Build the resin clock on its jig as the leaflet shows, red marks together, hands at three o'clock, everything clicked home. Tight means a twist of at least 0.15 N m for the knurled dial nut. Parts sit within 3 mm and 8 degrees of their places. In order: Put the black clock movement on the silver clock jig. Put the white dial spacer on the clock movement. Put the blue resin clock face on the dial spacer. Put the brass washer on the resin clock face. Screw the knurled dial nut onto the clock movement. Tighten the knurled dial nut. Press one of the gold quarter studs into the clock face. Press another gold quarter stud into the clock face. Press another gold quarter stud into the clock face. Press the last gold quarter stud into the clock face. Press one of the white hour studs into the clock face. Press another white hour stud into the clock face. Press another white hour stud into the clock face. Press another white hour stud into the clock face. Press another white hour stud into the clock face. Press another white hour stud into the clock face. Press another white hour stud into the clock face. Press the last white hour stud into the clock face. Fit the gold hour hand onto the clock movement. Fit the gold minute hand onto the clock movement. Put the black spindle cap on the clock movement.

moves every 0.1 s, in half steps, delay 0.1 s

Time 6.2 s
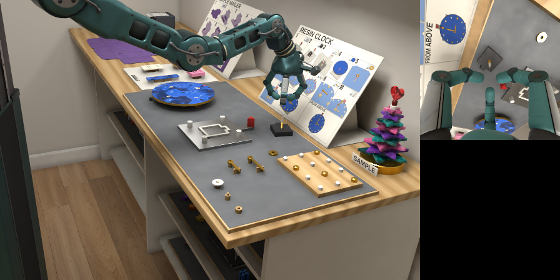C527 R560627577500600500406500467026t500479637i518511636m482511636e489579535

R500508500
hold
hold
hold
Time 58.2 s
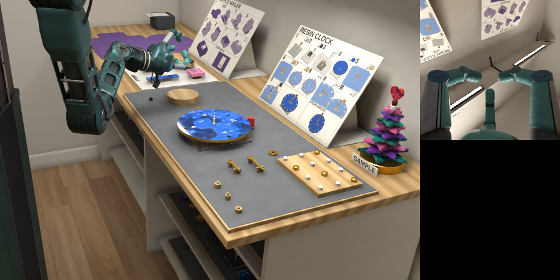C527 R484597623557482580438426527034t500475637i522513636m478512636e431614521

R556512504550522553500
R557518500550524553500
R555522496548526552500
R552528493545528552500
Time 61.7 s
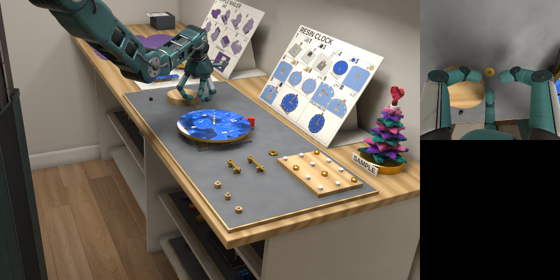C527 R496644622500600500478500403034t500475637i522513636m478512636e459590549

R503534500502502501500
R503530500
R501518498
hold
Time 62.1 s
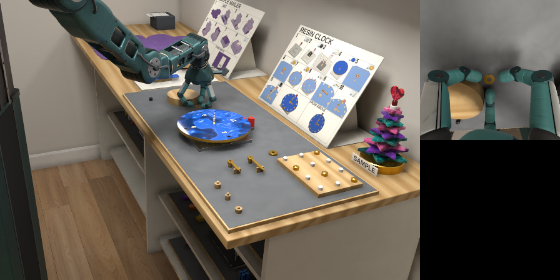C527 R497650622499600500477500403034t500475637i522513636m478512636e459590548

R500500500
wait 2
Rt500504500i498499500m502499500
Rt500506500i496498500m504498500
R500500500t500506500
Rt500504500i496498500m504498500
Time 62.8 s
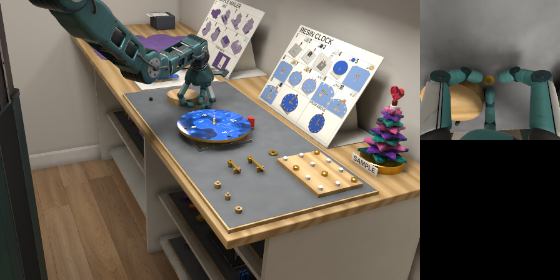C527 R497650622500600500477500403027t500479637i520511636m481511636e459590548

Rt500503500i496498500m504498500
Rt500503500i496498500m504498500
Rt500504500i496498500m504498500
Rt500504500i496498500m504498500
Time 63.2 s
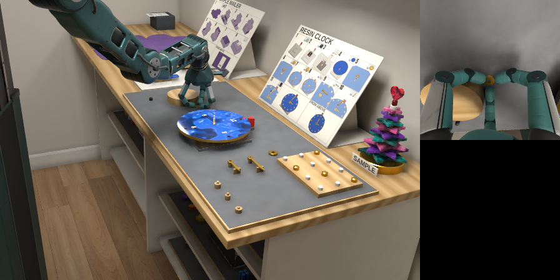C527 R497650622500600500477500403019t500483637i516509636m484509636e459590548

Rt500504500i496498500m504498500
Rt500500499i498499499m502499499
Rt500502497i496497496m504498496
Rm505497496
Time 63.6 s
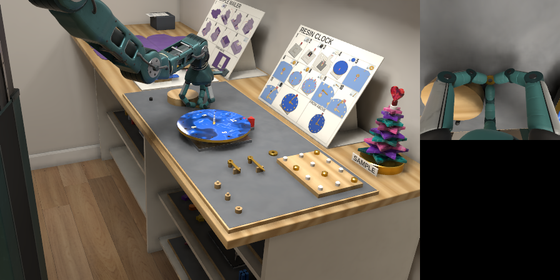C527 R497650622500600500477500403015t500485638i514508638m486508638e459590548

hold
Rt500503498
hold
hold
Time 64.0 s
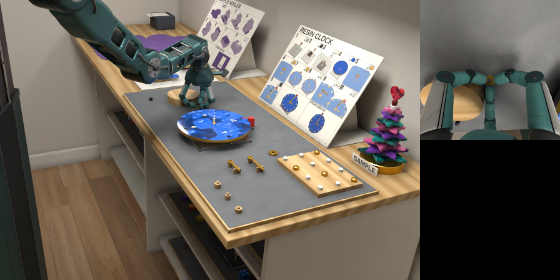C527 R497650622500600500477500403016t500484636i514508636m486508637e459590548

R500496500
R500486500e500484500
R500472500e500468500
R500458500e500458500
R500448500e500456500
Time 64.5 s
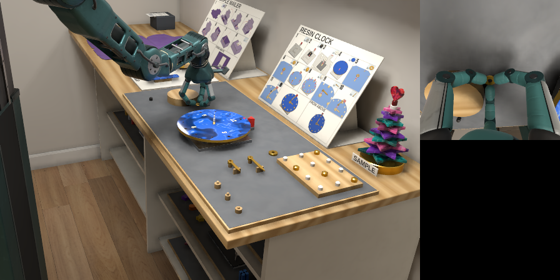C527 R497646622500600500477500403016t500484636i514508636m486508637e459585548

R500446500e500456500
R500452500e500456500
R498456499e500456500
R500456500e500456500
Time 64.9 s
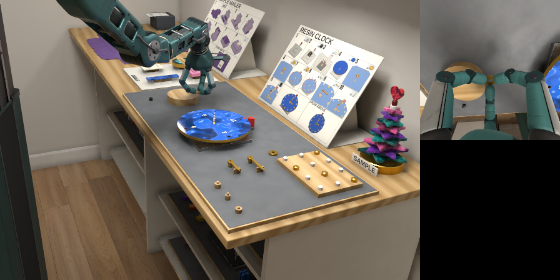C527 R497635622500600500477500403016t500484636i514508636m486508637e459575548

R500458500e500458500
R500460500e500458500
R500458500e500458500
R500460500e500458500
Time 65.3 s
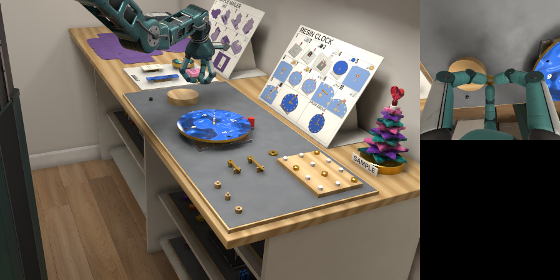C527 R497627622500600500477500403016t500484636i514508636m486508637e459569548

R500468500e500458500
R501482498e500468500
hold
hold
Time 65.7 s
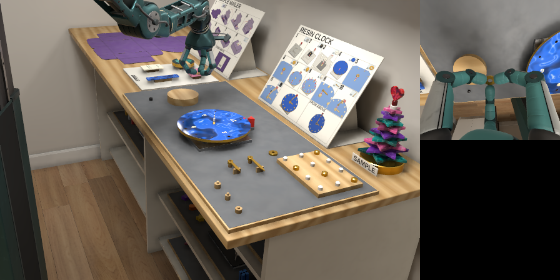C527 R497620622500600500477500403016t500484636i514508636m486508637e459560549

hold
R500498500
hold
R503498487500502500500
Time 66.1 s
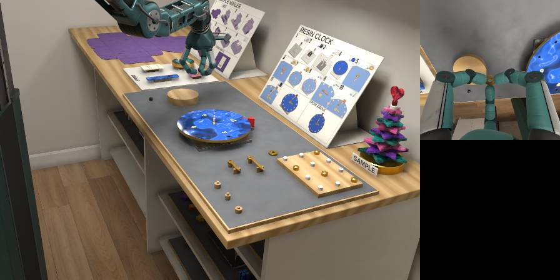C527 R497621622500600500477500403016t500484636i514508636m486508637e459560548

R513498465500504500500
R525500438500508500500
R534500414500512500500
R534500401500514500500
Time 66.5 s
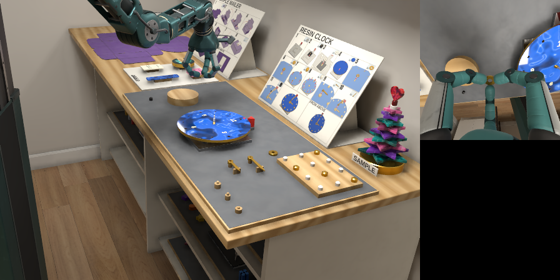C527 R501620613500600500473500404016t500484636i514508636m486508637e459565543

R531500399498516499500
R527500398497516500500
R519500397497516500500
R514506398500516500500
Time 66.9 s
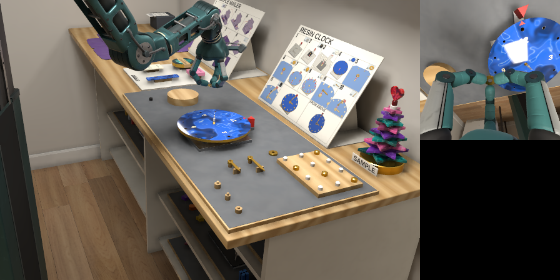C527 R507620588500600500460500408016t500484636i514508636m486508637e456577525

R509514397500516500500
R506524410497514500500
R503534436497512500500
R501538464497508500500
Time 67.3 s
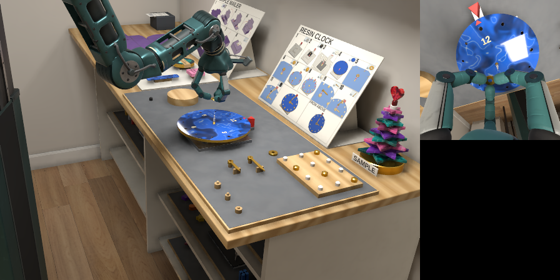C527 R509625570500600500451501413016t500484636i514508636m486508637e450582514

R500532487
R500520500
hold
hold
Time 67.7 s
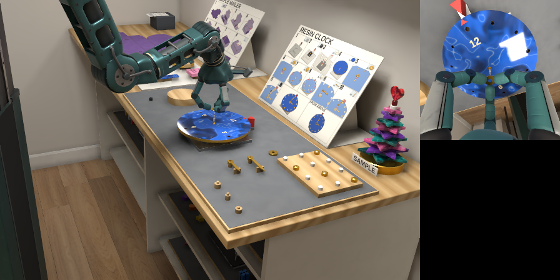C527 R509630568500600499450500414016t500484636i514508636m486508637e449583513

hold
hold
R500500500t500502499i496497497m505496496
hold
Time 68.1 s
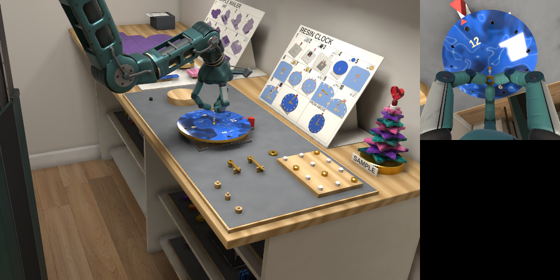C527 R509630568500600499450500414016t500484636i514508636m486508637e449583513

hold
R501512498
R501526498
R500532500502502501500
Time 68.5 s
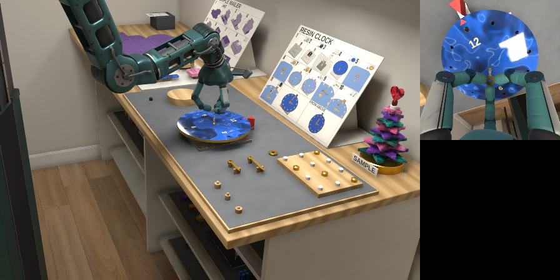C527 R509632568500600499450499414016t500484637i514508636m486508636e449583513

R500532500503502500500
R501530498
R501526498
R502516501
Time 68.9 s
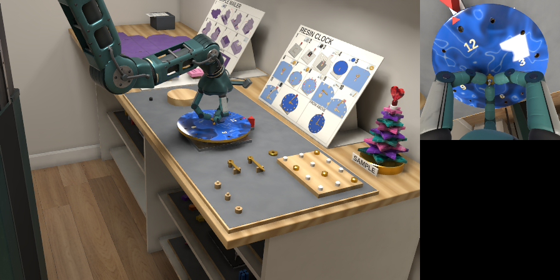C527 R509638568500600500449500414016t500484637i514508636m486508636e448583512

R500506500
hold
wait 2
R500504500
R500508500i496496497m504496496
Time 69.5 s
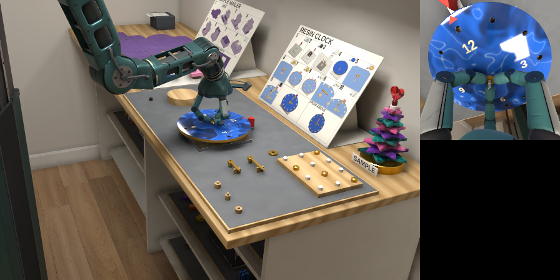C527 R509640568500600500449500414016t500484637i514508636m486508636e448583512

R500508500i496496497m504496496
Rt500503498i496496497
R500500500i496496497m504496497
Ri496496497m504496497
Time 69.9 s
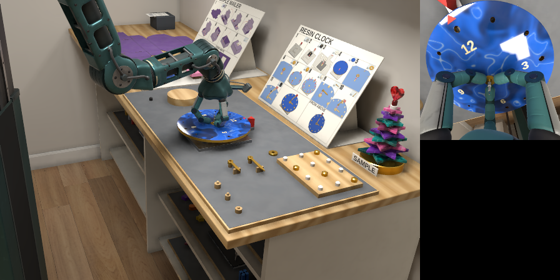C527 R509641568500600500449501414016t500484637i514508636m486508636e448583512

Rt500502499i497497498m503497498
Rt500501499i499499499m501499499
Rt500499500i501500500m499500500
Rt500498500i501501500m499501500
Rt500497500i502501500m498501500
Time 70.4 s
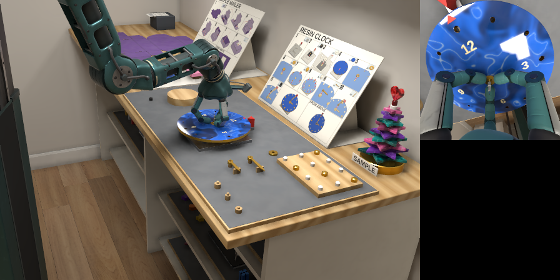C527 R509641568500600500449500414016t500483637i514508636m486508636e448583512

Rt500497500i503502500m497502500
Rt500494500i505503500m495503500
Rt500491500i508504500m492505500
Rt500493500
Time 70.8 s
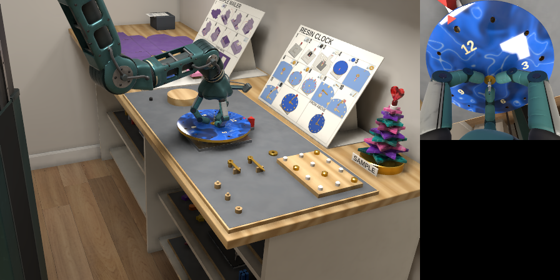C527 R509641568500600500449500414028t500477637i519511636m481511636e448583512

hold
Rm498501501
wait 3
R500496500
R500480500
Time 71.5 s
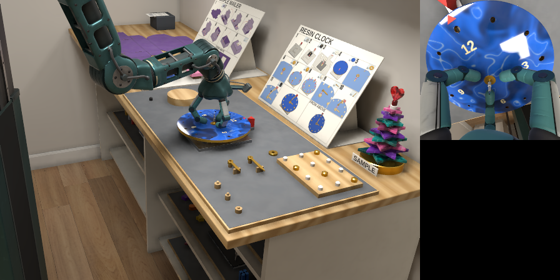C527 R509641568500600500449500414038t500473637i523514636m476514637e448583512

R500462500500498500500
R496454502500488500500
R492456504500474500500
R483468505500454500500
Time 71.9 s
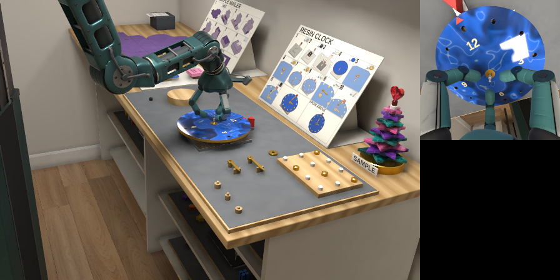C527 R509634568500600501452501412038t500473637i524514636m476514637e449583512

R479478506500438500500
R475482505500428500500
R473484501500426500500
R473484496499426502500
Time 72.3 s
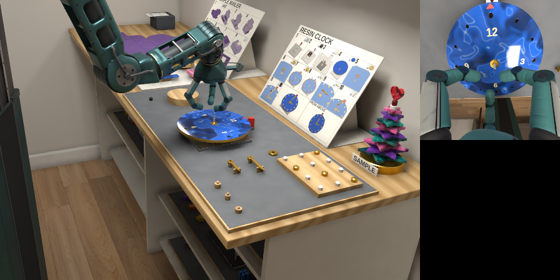C527 R504628569501600501499501400038t500473637i524514636m476514637e451582513

R473484489499424502500
R475486480500424500500
R484486479501426498500
R506484492510432488500
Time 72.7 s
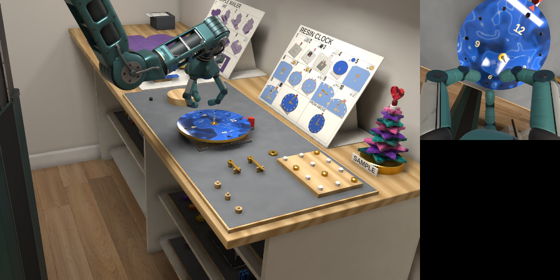C527 R498625566501600501552500415038t500473637i524514636m476514637e455581514

R534482509517436475500
R557484518519442464500
R572486520518446455500
R575492509511446452500
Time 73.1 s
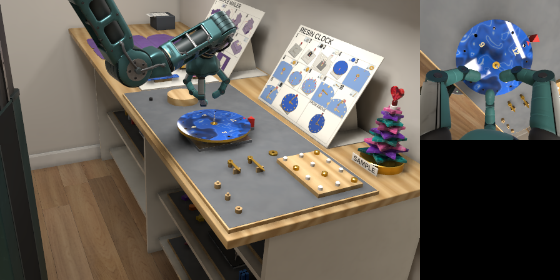C527 R505622568515598514582496443038t500473637i524514636m476514637e457580515

R577492498502446447500
R574494488493446448500
R569496479485446452500
R561498472478446454500
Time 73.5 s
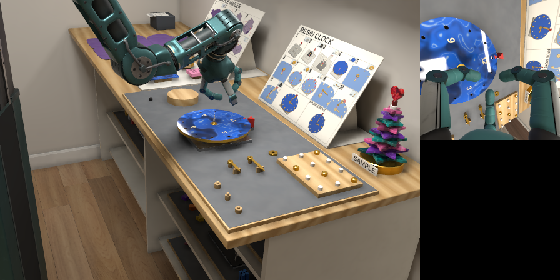C527 R522620569540587528591465479038t500473637i524514636m476514637e460578515

R555498467473444457500
R546500463465444464500
R540500458461444468500
R531502453458442476500
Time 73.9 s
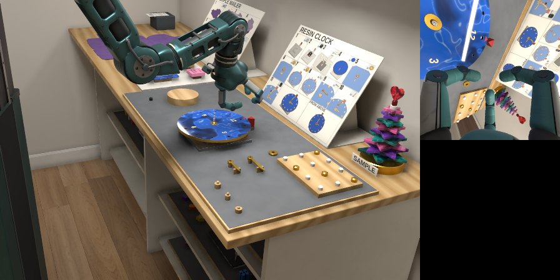C527 R534619562553579532576439524038t500473637i524514636m476514637e462578515

R523504449454442483500
R513506446454442491500
R507506441451444496500
R499508438449444505500
